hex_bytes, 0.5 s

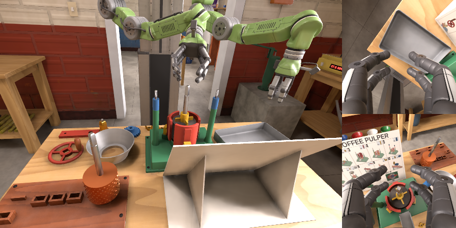R 63 164 531, -13 60 -79, -99 0 16, 43, tips 19 -30 147, 18 30 146, -18 29 146, -18 -30 146. L 443 270 642, 0 100 0, -67 0 -74, 34, tips 18 26 147, 18 -24 147, -18 -25 147, -18 25 147. Base. Camera 490, 3 50 86, 100 -5 0

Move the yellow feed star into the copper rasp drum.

4B17E8A50800800800A74800800800800800800800800800800800800800800800800800800BAA800800800800800800800800800800800800800800800
